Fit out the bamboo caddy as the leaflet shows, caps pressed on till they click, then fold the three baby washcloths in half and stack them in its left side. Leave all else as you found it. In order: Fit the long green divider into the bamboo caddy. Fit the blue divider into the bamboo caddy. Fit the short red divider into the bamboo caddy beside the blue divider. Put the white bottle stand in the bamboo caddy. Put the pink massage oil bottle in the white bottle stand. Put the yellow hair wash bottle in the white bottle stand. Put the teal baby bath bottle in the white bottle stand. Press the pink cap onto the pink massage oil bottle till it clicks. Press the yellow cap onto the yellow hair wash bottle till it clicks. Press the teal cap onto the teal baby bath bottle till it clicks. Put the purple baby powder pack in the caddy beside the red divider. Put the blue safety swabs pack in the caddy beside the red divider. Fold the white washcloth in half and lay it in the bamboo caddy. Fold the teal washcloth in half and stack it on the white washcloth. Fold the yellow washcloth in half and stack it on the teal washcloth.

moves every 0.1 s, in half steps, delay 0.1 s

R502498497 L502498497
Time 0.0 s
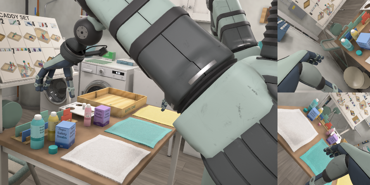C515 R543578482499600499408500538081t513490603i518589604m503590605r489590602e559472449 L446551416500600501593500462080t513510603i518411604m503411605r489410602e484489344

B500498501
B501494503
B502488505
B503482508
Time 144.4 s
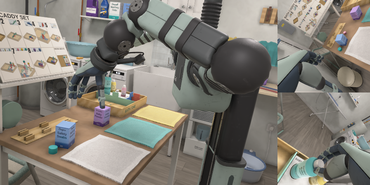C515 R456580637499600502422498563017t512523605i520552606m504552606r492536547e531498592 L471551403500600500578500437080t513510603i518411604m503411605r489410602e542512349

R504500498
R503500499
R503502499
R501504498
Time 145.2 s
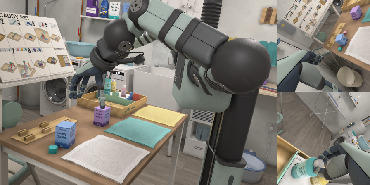C515 R456583636499600503423497563017t512523605i520552606m504552606r492536547e530499592 L471551403500600500578500437080t513510603i518411604m503411605r489410602e542512349

R501506498
R501508498
R503508499
R504508498
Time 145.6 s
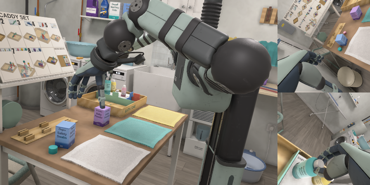C515 R456586636499600503422497563017t512523605i520552606m504552606r492536547e530500592 L471551403500600500578500437080t513510603i518411604m503411605r489410602e542512349

R504508498
R504508498
R501506498
R501504498m500490495
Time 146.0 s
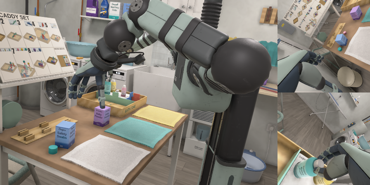C515 R456588637499600503423497563017t512523605i520552606m504552606r492536547e529502593 L471551403500600500578500437080t513510603i518411604m503411605r489410602e542512349

R501502498
R504502498
hold
R503496499
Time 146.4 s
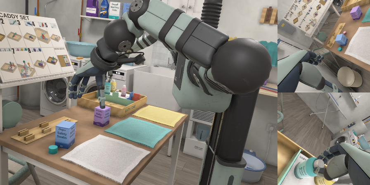C515 R456589636498600503423497563017t512523605i520552606m504552605r492536547e529502593 L471551403500600500578500437080t513510603i518411604m503411605r489410602e542512349

hold
hold
hold
hold
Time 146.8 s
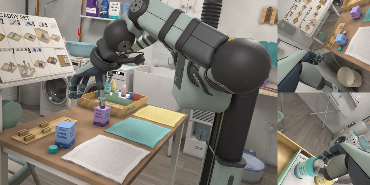C515 R456589637499600503423497563017t512522605i520552606m504552605r492536547e529502593 L471551403500600500578500437080t513510603i518411604m503411605r489410602e542512349

hold
R501498498t503518495i499489497m500492497
R504498498t501507499i499496499m500497499
R504498498t500499500i499500500m500501500
Ri499501500
Ri500501500m500501500
Rt500500499m500501500
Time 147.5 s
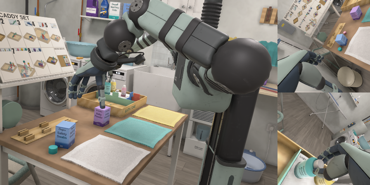C515 R456589636499600503423497563021t512520605i520554606m504554606r492536547e529502593 L471551403500600500578500437080t513510603i518411604m503411605r489410602e542512349

Rt500498500i500502500m500503500
Rt500494500i500508499m500507500r500499502
Rt500492500i500511499m501510500r500499504
Ri500510499m501509500r500499504
Rt500497500i500505500r500499505
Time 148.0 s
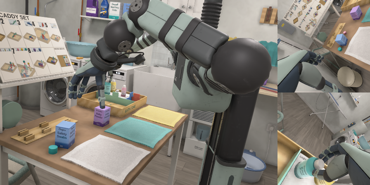C515 R456589636499600503422497563032t512516605i520561606m504560606r492535549e529502593 L471551403500600500578500437080t513510603i518411604m503411605r489410602e542512349

Rr500499504
Rr500499504
hold
hold
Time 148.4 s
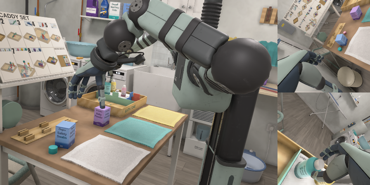C515 R456589636499600503423497563041t512513605i520566605m505566606r492534555e529502593 L471551403500600500578500437080t513510603i518411604m503411605r489410602e542512349

R503490499
R503478499498500499500t500499500i500501500m500501500
R503468499
R500462496497500501500
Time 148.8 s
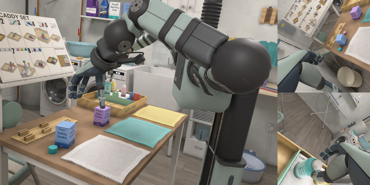C515 R456586636499600502422498563042t512512605i520566605m505566606r492534555e529501592 L471551403500600500578500437080t513510603i518411604m503411605r489410602e542512349

R500464477497498498500t500499500i500501500m500501500
R498468452497494498500i500501500
R495482430498492499500
R494496415500492500500i500501500
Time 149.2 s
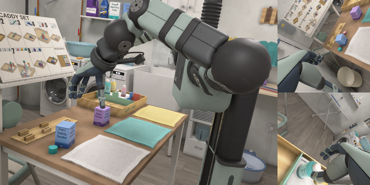C515 R455580630500600500421500561043t512511605i520567605m505567606r492534555e531496591 L471551403500600500578500437080t513510603i518411604m503411605r489410602e542512349

R493502410500492500500
R494504408500492500500
R494504408500492500500e490488489
R493504410500492500500t500499500m500501500
